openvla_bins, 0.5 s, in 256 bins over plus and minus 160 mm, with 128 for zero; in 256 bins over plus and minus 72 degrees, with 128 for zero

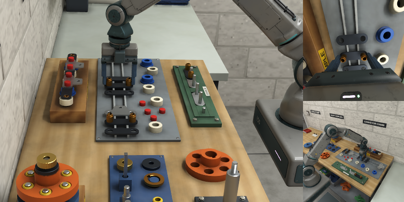R -105 -67 1628, -5 89 45, 100 1 10, 81. Base. Camera 698, 5 -89 -44

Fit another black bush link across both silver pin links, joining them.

155 112 119 129 108 118 166 128 128 128
